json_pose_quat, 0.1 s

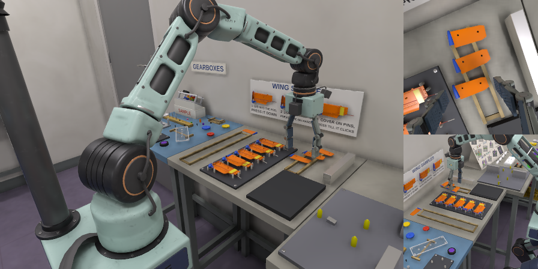R 613 -59 43, 6 -1 -100, -13 -99 0, 86. Base. Camera -116 -423 423, 59 71 -38, 75 -66 -7
{"arm": {"position": [0.613, -0.059, 0.043], "rotation": [0.003, 0.997, -0.065, 0.031], "gripper": 0.086}, "base": [0.000, 0.000, 0.000]}

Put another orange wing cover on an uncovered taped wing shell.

{"arm": {"position": [0.613, -0.060, 0.041], "rotation": [0.003, 0.997, -0.065, 0.034]}}
